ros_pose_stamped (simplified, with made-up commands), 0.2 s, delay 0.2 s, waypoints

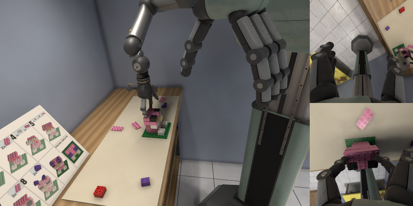R 283 -438 129, -3 -3 -100, -79 -61 4, 66, tips 0 -44 145, 23 100 131, 0 40 146, -23 101 131. L 439 53 453, 0 0 -100, 0 -100 0, 126, tips 0 76 145, 23 -74 147, 0 -74 147, -23 -74 147. Base. Camera 673 204 555, -50 -73 -46, -79 60 -11
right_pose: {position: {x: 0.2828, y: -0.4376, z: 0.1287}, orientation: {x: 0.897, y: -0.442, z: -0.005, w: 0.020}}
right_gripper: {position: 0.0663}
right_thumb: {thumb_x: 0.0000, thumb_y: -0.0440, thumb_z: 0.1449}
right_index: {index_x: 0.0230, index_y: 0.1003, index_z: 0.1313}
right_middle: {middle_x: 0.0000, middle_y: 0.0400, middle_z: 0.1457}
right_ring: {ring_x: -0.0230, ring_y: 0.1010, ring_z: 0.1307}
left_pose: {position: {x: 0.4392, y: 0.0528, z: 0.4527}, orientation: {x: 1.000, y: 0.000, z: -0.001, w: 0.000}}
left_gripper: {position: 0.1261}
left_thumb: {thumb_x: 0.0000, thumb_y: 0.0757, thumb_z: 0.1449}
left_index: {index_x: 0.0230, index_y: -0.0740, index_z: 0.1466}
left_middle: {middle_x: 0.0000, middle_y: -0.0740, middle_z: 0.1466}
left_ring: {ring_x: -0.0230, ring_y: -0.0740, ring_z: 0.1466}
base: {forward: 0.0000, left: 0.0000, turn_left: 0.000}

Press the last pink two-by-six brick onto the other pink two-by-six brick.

right_pose: {position: {x: 0.2816, y: -0.4392, z: 0.1107}, orientation: {x: 0.896, y: -0.443, z: -0.005, w: 0.014}}
right_gripper: {position: 0.0419}
right_thumb: {thumb_x: 0.0000, thumb_y: -0.0355, thumb_z: 0.1443}
right_index: {index_x: 0.0230, index_y: 0.0905, index_z: 0.1392}
right_middle: {middle_x: 0.0000, middle_y: 0.0240, middle_z: 0.1444}
right_ring: {ring_x: -0.0230, ring_y: 0.0921, ring_z: 0.1379}
base: {forward: 0.0004, left: 0.0003, turn_left: 0.000}
